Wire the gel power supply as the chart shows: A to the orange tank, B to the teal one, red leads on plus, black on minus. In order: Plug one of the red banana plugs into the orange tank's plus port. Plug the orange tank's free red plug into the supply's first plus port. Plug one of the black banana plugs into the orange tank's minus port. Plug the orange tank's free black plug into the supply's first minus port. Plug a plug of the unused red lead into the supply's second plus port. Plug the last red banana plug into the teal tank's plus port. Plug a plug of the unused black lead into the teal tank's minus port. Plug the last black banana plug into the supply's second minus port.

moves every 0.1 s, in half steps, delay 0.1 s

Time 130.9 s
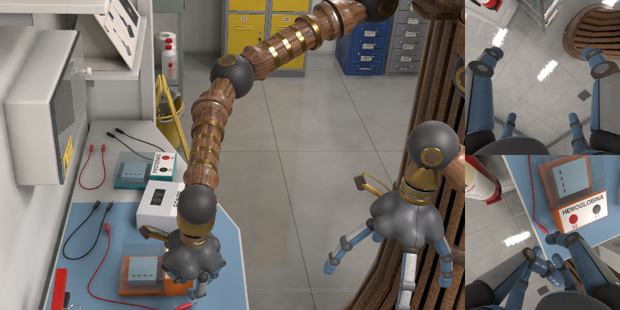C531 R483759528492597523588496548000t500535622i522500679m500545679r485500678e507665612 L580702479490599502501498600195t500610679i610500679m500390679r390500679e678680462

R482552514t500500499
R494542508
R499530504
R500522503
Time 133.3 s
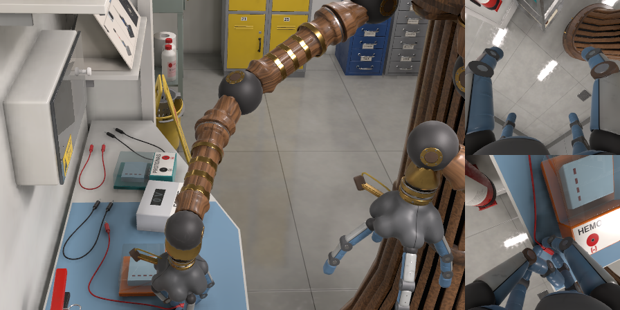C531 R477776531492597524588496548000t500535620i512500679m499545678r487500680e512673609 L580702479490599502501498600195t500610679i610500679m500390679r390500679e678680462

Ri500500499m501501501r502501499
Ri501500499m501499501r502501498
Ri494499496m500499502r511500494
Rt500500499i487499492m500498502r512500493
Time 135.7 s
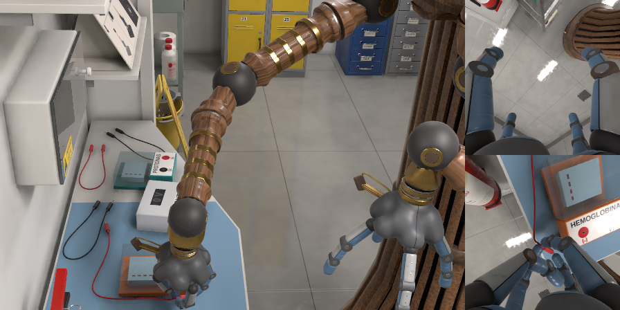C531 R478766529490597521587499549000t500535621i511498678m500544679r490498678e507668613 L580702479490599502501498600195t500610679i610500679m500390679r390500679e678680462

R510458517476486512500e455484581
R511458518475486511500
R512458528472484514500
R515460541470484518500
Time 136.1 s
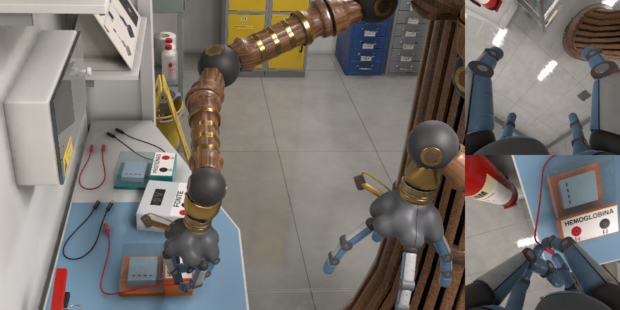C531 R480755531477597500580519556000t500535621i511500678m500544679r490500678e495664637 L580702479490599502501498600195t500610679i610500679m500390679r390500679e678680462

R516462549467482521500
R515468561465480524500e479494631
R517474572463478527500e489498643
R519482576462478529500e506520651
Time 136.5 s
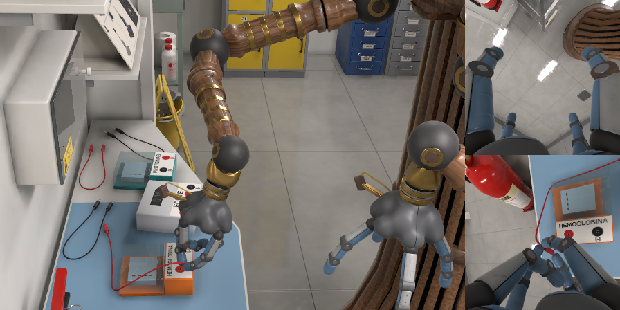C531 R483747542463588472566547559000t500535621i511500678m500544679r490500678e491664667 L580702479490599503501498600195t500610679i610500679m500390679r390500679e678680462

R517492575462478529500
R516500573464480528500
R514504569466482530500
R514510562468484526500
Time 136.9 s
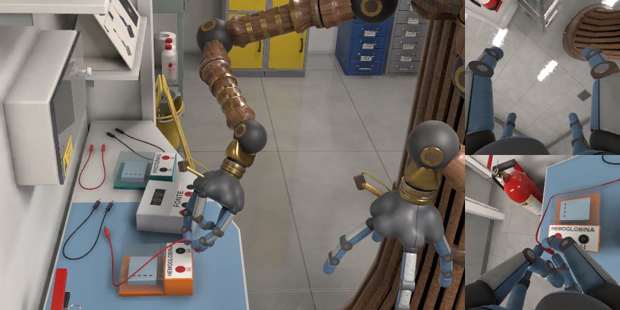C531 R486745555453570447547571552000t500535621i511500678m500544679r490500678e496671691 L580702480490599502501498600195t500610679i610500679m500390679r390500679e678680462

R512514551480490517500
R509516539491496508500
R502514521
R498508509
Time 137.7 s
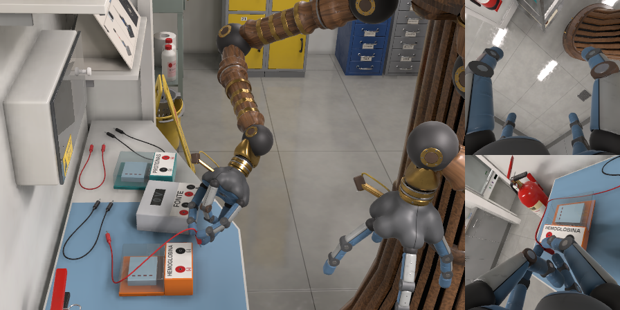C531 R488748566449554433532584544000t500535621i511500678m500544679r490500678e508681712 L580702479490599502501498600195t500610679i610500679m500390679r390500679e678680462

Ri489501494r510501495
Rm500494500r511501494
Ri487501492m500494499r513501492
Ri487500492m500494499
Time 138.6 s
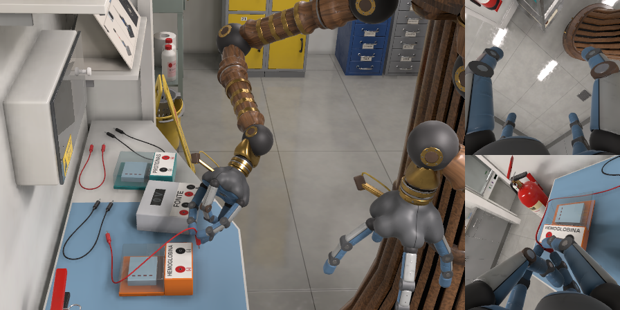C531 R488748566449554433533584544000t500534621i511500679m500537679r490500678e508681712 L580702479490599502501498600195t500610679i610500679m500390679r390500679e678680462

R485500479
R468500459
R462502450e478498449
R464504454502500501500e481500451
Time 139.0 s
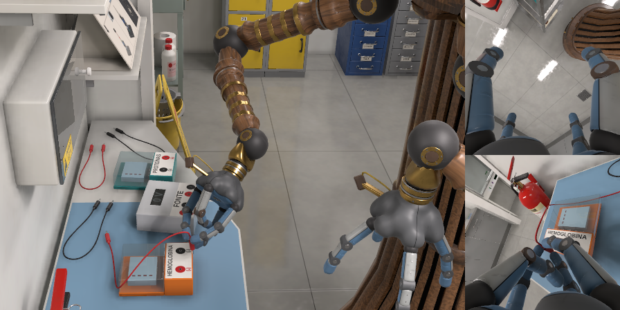C531 R482749558449555433533584544000t500534621i511500679m500537679r490500678e504681705 L580702479490599502501498600195t500610679i610500679m500390679r390500679e678680462

R470506463e485500459
R481508476e491502468
R491508488e497506483
R497510498e502508491
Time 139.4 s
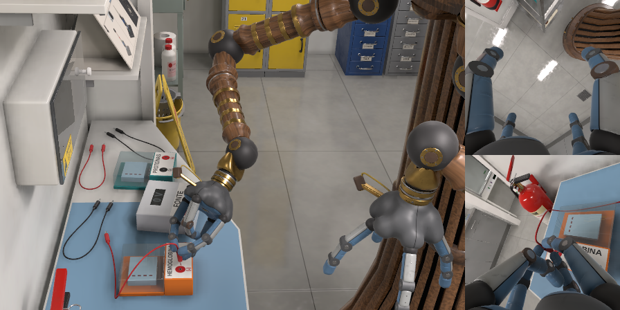C531 R477751552449555434532584544000t500534621i511500679m500537679r490500678e502681698 L580702479490599502501498600195t500610679i610500679m500390679r390500679e678680462

R499508502e502506497
R502508504e501504498
R502508504501500498500e500502497
R502506504
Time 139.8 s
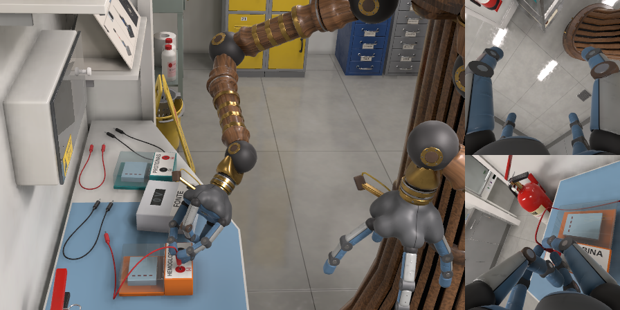C531 R477753552449555434532584544000t500534621i511500679m500537679r490500678e503682698 L580702479490599502501498600195t500610679i610500679m500390679r390500679e678680462

R502504504505500496500
R502504504509500494500
R502502501
hold
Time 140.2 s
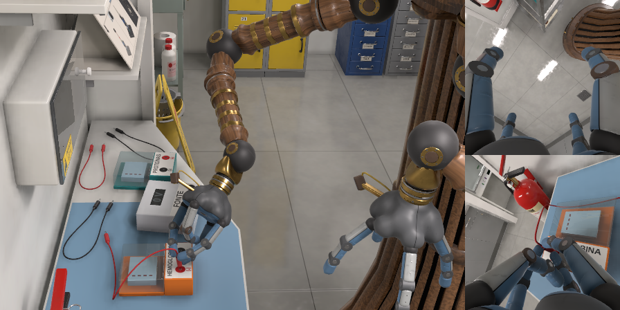C531 R477754552451559436535581548000t500534621i511500679m500537679r490500678e501680696 L580702479490599502501498600195t500610679i610500679m500390679r390500679e678680462

R502498504501500498500
hold
hold
Rt500501501i490500494m500505500r508500495
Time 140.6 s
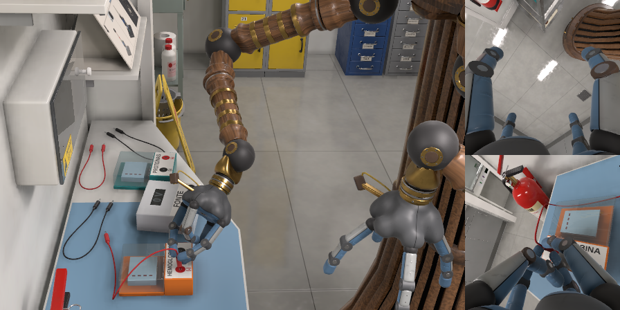C531 R477754552451560436535580548000t500534621i511500679m500535678r490500678e500678695 L580702479490599502501498600195t500610679i610500679m500390679r390500679e678680462

Ri488500493r512500493
R504500508504500495500i487500492r513500492
R508502513510500490500t500500499
R506502509519500484500r513501492
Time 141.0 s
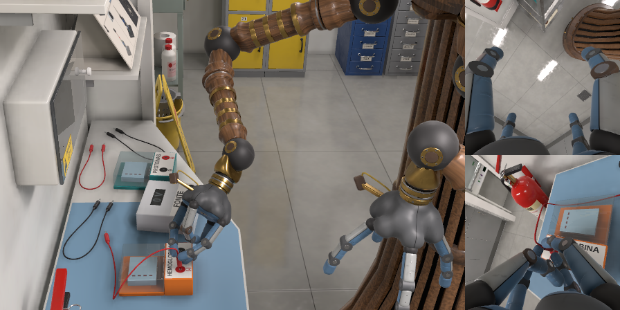C531 R478754553453562438537578550000t500535622i511499678m500540679r490499678e500677695 L580702479490599502501498600195t500610679i610500679m500390679r390500679e678680462

R502502501525500479500i487502492r513502492
R500502497529500477500
R500504497531500478500
R498502499530498480500
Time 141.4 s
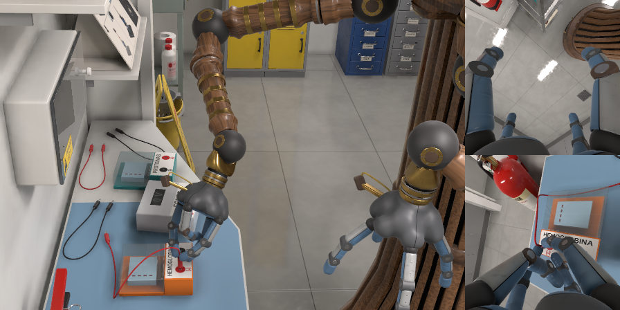C531 R478756554463579451547562563000t500535621i511499678m500540679r490499678e491661685 L580702479490599502501498600195t500610679i610500679m500390679r390500679e678680462

R498502499528500478500
R499506502524500481500
R500510503519500484500
R502514504513500489500
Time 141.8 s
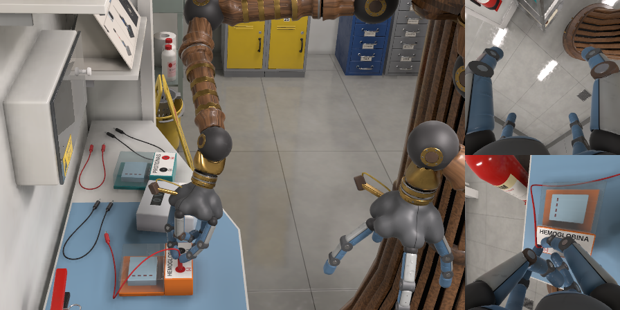C531 R478756553475591466554542572000t500534621i511498678m500540679r490498678e487645670 L580702479490599502501498600195t500610679i610500679m500390679r390500679e678680462

R504518505
R504520505i491505496r508504496
R504522505i492507497r509507496
Rt500500501i492510497r509509496
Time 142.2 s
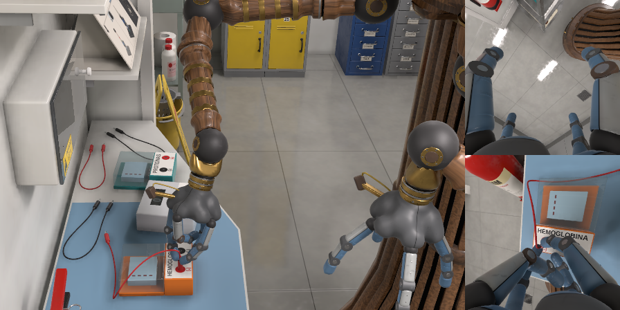C531 R478758554478592469556538574000t500534621i511497678m500540679r490497678e486643667 L580702479490599502501498600195t500610679i610500679m500390679r390500679e678680462

R504514505
R502506504i490509495r510509495
R500498503i489509494r511509494
hold
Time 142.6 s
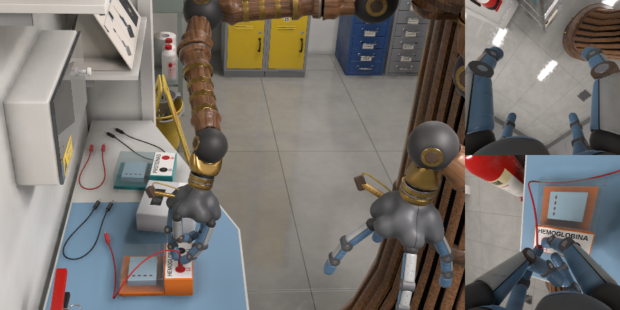C531 R478757553478593469556538574000t500534622i511502679m500540679r489502679e486642667 L580702479490599502501498600195t500610679i610500679m500390679r390500679e678680462

R504500505
Rt500500498i490495494r509495494
Rt500500499i487493492r512492492
R504502505i506497501m500504500r494496501
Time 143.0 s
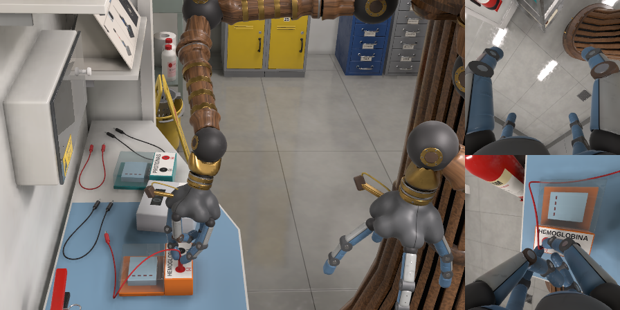C531 R478757553478593470556537574000t500535620i511500679m500540679r489500679e486642666 L580702479490599502501498600195t500610679i610500679m500390679r390500679e678680462

Rt500500502i506503501r494503501
Ri506509500r494509500
Ri506506500m500502500r494508500
Ri505500500r496501500
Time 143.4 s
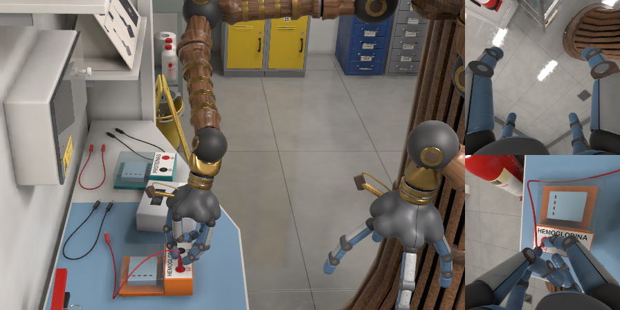C531 R478757554478593470556537574000t500535622i517505679m500544679r483505678e486642667 L580702479490599502501498600195t500610679i610500679m500390679r390500679e678680462

Ri503496500r497496500
Rt500500498r499495500
Ri500498500
hold
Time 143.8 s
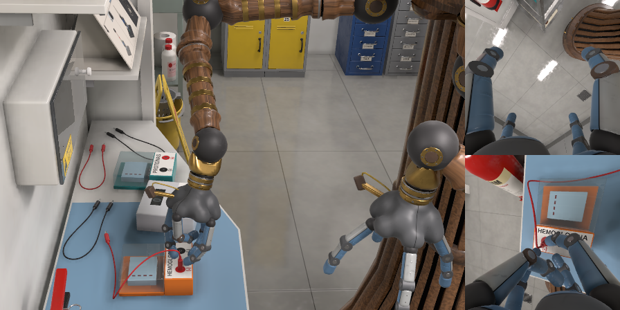C531 R478757554478593470556537574000t500535621i520501679m500545679r480501679e486642667 L580702479490599502501498600195t500610679i610500679m500390679r390500679e678680462

Rt500500501
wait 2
R502474511
R499448522
R487434538498508499500
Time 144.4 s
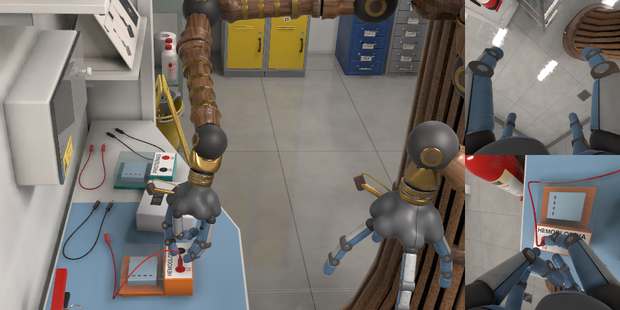C531 R478754555478593470556538574000t500535622i520500679m500545679r480500679e486641668 L580702479490599502501498600195t500610679i610500679m500390679r390500679e678680462

R476438549496520495500t500500499
R474456543492542484500
R478476531489564477500
R479488525488576476500e504528528
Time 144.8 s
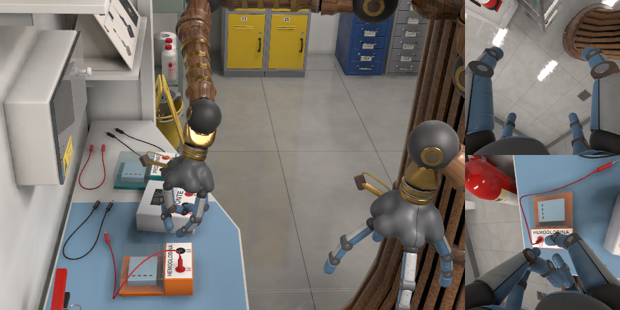C531 R473742563478593471574536557000t500535621i520500679m500545679r480500679e486634679 L581702480490599502501498600195t500610679i610500679m500390679r390500679e678680462

R481490523487578478500t500500501
R479490525487578478500
R481492526487576478500
R481492526488576479500e507534520
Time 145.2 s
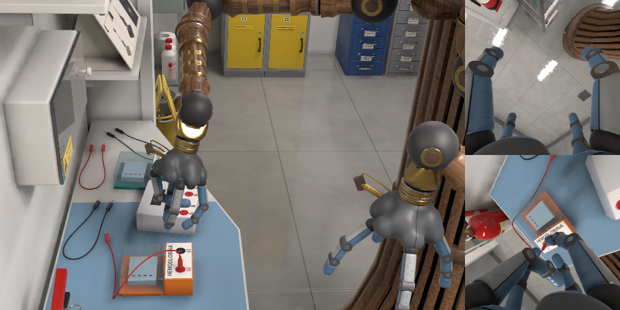C531 R469740568478594474597523501000t500535621i520500679m500545679r480500679e488642686 L580702479490599502501498600195t500610679i610500679m500390679r390500679e678680462

R479494525487578481500e507530515
R479496525487578481500t500500499e508534513
R479496525487578481500e509536514
R478498523489578482500e509534512
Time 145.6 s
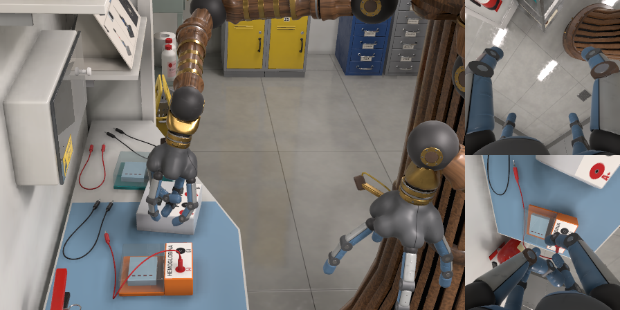C531 R464739573479595477583505445000t500535621i520500679m500545679r480500679e490649691 L580702479490599502501498600195t500610679i610500679m500390679r390500679e678680462

R477500525487578483500e510538510
R478500526487578483500t500500501e511540508
R479500525487578483500e511538505
R478500523489580485500e510536503
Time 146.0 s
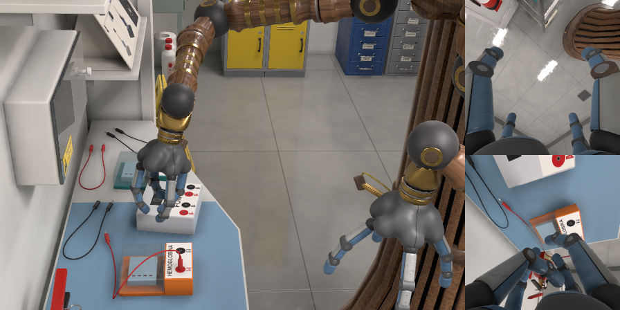C531 R459739578479596480537489408000t500535621i520500679m500545679r480500679e492657694 L580702479490599502501498600195t500610679i610500679m500390679r390500679e678680462

R478502523489580485500e512538501
R478504523488578486500e512536501
R478504523487578488500t500500499e512534501
R478504523488580489500e512536497
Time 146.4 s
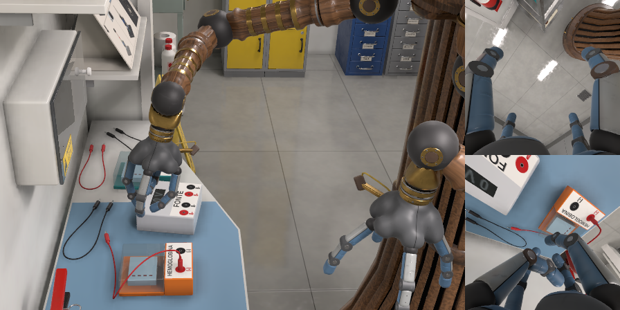C531 R454740583480597484476480405000t500535622i520500679m500545679r480500679e495665695 L580702479490599502501498600195t500610679i610500679m500390679r390500679e678680462

R478506523489580487500e512536494
R479508522488580489500e512536494
R479508522488580489500t500500501e513536492
R476508522487580491500e513534489
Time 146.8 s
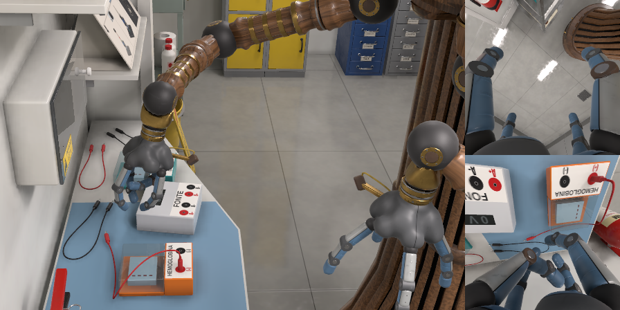C531 R449742588480597488425477439000t500535621i520500679m500545679r480500679e498673695 L580702479490599502501498600195t500610679i610500679m500390679r390500679e678680462

R476508522489580492500
R479510522489580492500
R480510520489578492500e513534485
R479512522490580493500t500500499e512528484
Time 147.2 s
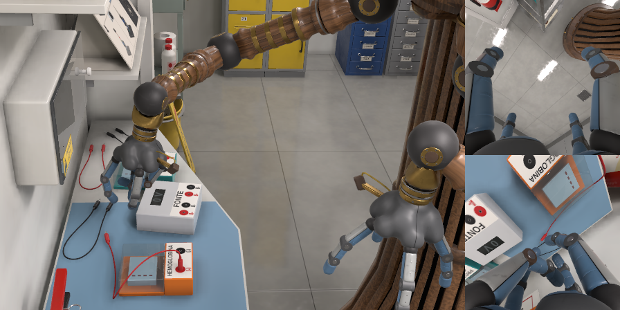C531 R443744592481598490402481495000t500535622i520500679m500545679r480500679e501681694 L580702479490599502501498600195t500610679i610500679m500390679r390500679e678680462

R479512519489580495500e511530481
R480516517491580496500e514532481
R481516519491580496500e514532478
R481518519490580497500t500500501e514530478
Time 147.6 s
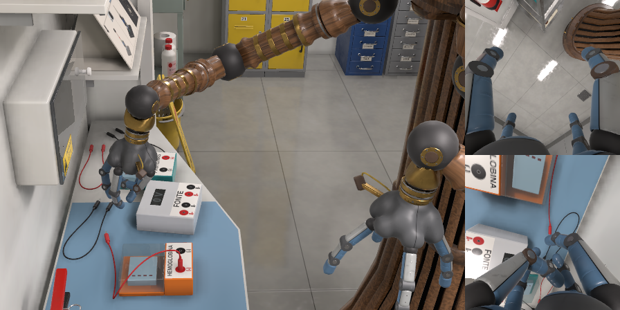C531 R438748597482598495421489560000t500535621i520500679m500545679r480500679e505690689 L580702479490599502501498600195t500610679i610500679m500390679r390500679e678680462

R483520517490580497500e515530476
R485518514491572498500e513526475
R487520511493560500500e511522478
R488524509494538501500
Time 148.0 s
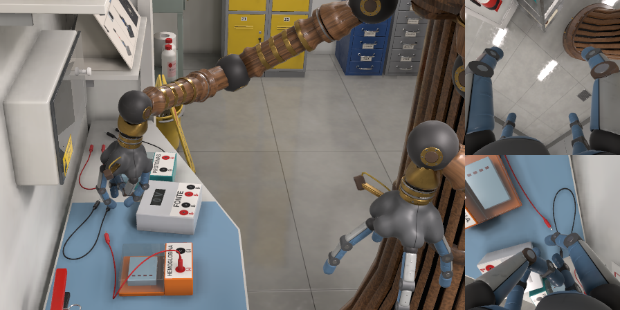C531 R434753600482598498464496593000t500535622i520500679m500545679r480500679e508696685 L580702479490599502501498600195t500610679i610500679m500390679r390500679e678680462

R490526507497516500500t500500499
R494518505
R499508504
hold
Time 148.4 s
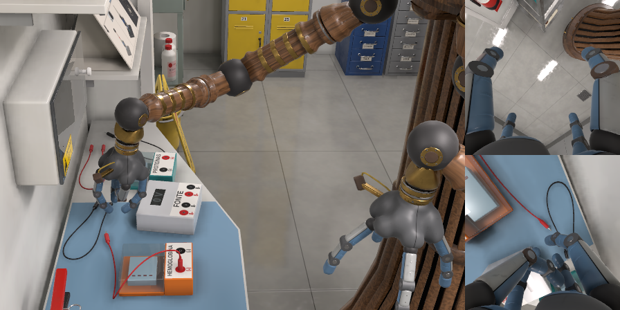C531 R432757600482598498471497596000t500535621i520500679m500545679r480500679e509698684 L580702479490599502501498600195t500610679i610500679m500390679r390500679e678680462

Rt500500501
hold
hold
Re503504490
R502498501e514522478
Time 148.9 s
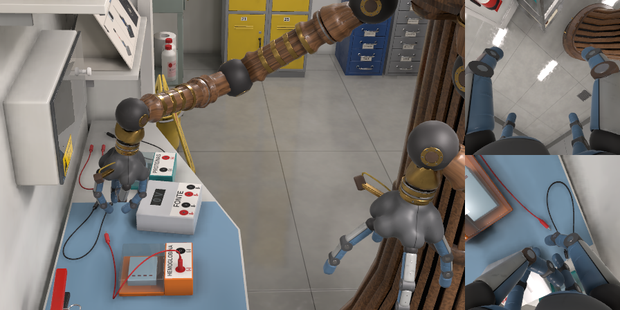C531 R433757600482598498470497595000t500535622i520500679m500545679r480500679e509698684 L580702479490599502501498600195t500610679i610500679m500390679r390500679e678680462

Rt500499499e522534469
Re525536466
R500498503e523532465
Re523530465
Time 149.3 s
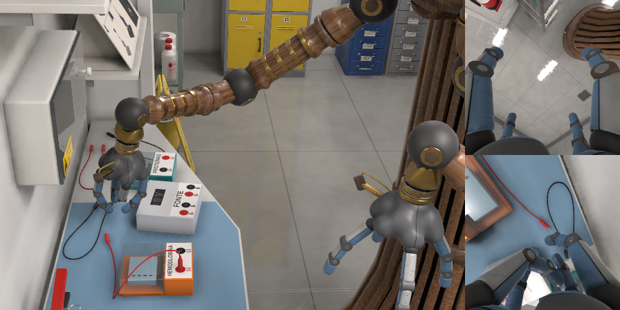C531 R433757600483598498470497595000t500534621i520500679m500545679r480500679e514704679 L580702479490599502501498600195t500610679i610500679m500390679r390500679e678680462

Re522528464
Rt500501501e522526464
Re519520467
hold
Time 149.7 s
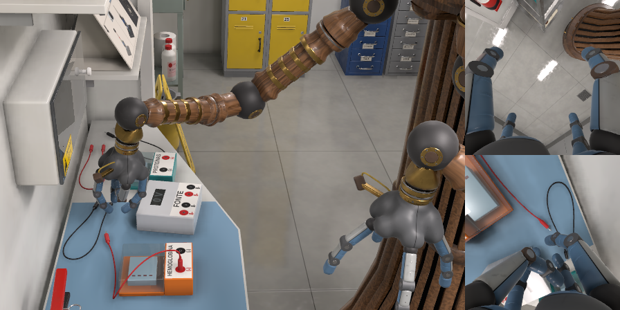C531 R432757600483598497470497595000t500534621i520500679m500545679r480500679e519711672 L580702479490599502501498600195t500610679i610500679m500390679r390500679e678680462

hold
Rt500500499
hold
hold
R493506490
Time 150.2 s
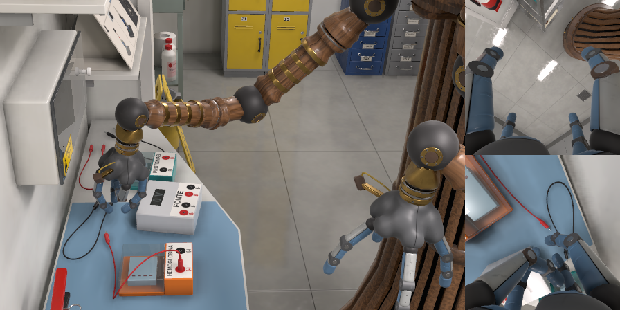C531 R432757600482598498470497595000t500535621i520500679m500545679r480500679e521712670 L580702479490599502501498600195t500610679i610500679m500390679r390500679e678680462

R485516477500502500500t500500501
R479532467
R478544466
R485548477
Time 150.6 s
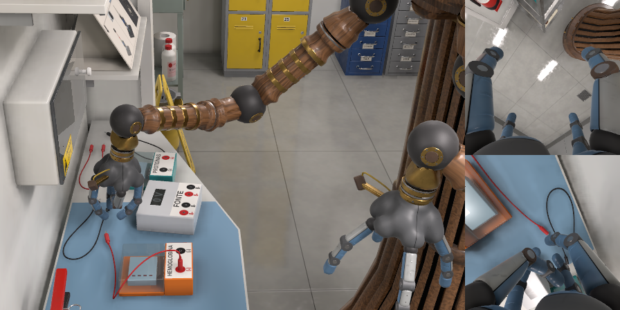C531 R429762594483599499471496596000t500535622i520500679m500545679r480500679e517709664 L580702479490599502501498600195t500610679i610500679m500390679r390500679e678680462

R491544488500500503500
R497536498t500500499
R502528501
R502520501
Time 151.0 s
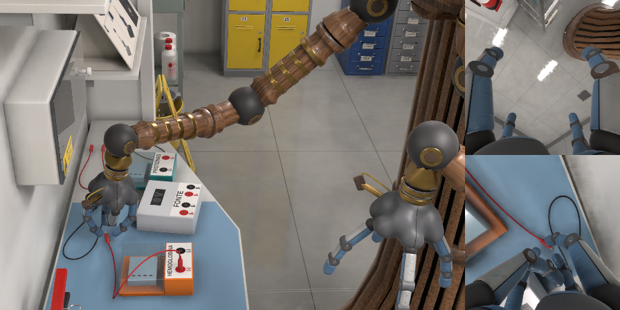C531 R426771592482598499471495596000t500535622i520500679m500545679r480500679e518709661 L580702479490599502501498600195t500610679i610500679m500390679r390500679e678680462

R502518501
R502514501t500500501
R503510502
R502506504
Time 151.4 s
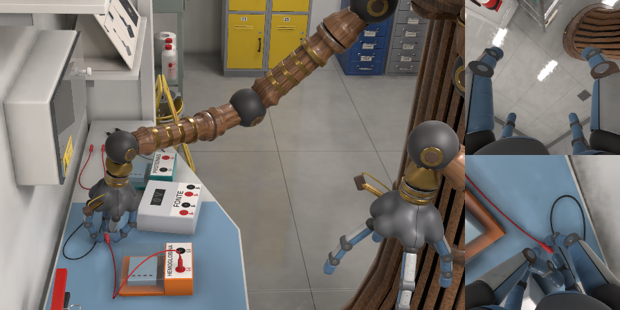C531 R426775591482598499471496596000t500535621i520500679m500545679r480500679e519710660 L580702479490599502501498600195t500610679i610500679m500390679r390500679e678680462

hold
Rm500500501
R502500501t500499499m500500501
hold
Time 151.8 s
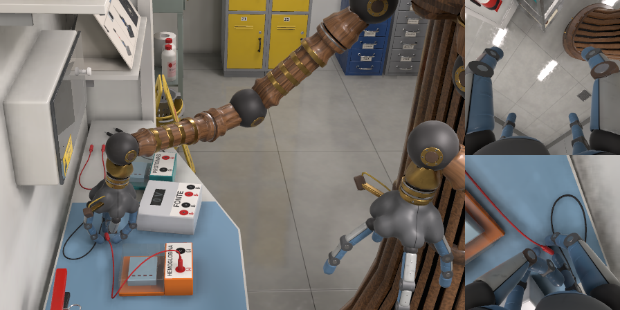C531 R427776592482598499471496596000t500535622i520500679m500545679r480500679e519710660 L580702479490599502501498600195t500610679i610500679m500390679r390500679e678680462

Rm500500501
Ri494500500r506500500
Rt500501501m500499500
Ri494500500m500500499r506500500
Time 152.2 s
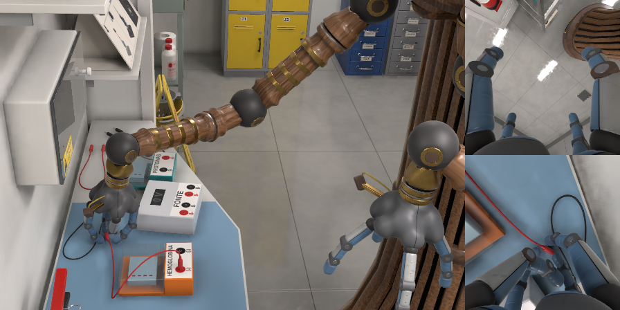C531 R427776591482598499471495596000t500534621i517500679m500545679r483500679e519710660 L580702479490599502501498600195t500610679i610500679m500390679r390500679e678680462

Ri492500498r507500498
Ri491500497r508500497
Ri492500497r508500497
Rt500499499i489499495r509499497
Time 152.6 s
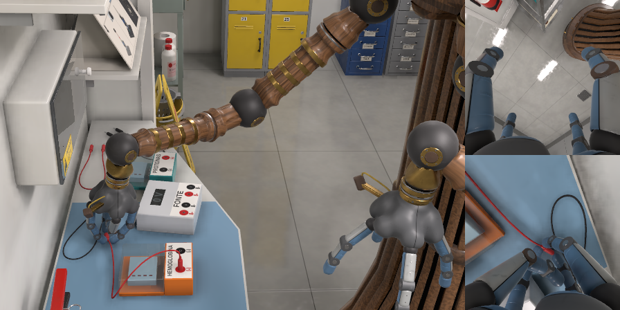C531 R427776591482598499471495596000t500535622i511500679m500545678r488500678e519710660 L580702479490599502501498600195t500610679i610500679m500390679r390500679e678680462

Ri487499493r510499496
Ri487499492m499499501r512499494
Rr513499492
Ri487500492r513500492
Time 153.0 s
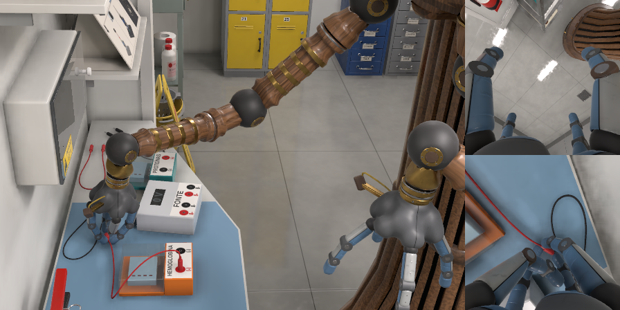C531 R427776592482598499471495596000t500534621i510500679m500545679r489500679e519710660 L580702479490599502501498600195t500610679i610500679m500390679r390500679e678680462

Rt500501501m499500501
hold
hold
R503496502
R503490502
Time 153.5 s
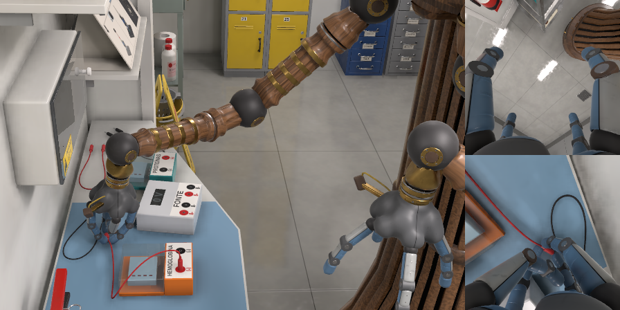C531 R427776592482598499471495596000t500535622i510500679m500544679r489500679e519710660 L580702479490599502501498600195t500610679i610500679m500390679r390500679e678680462

R505480504t500499498i494500496m501500499r508500495
R506468505t500499499i490501494m501500499r511501493
R511456505i488501493r513501493e493494510
R517446507497502500500t500500501i487501492r513501492e497498515
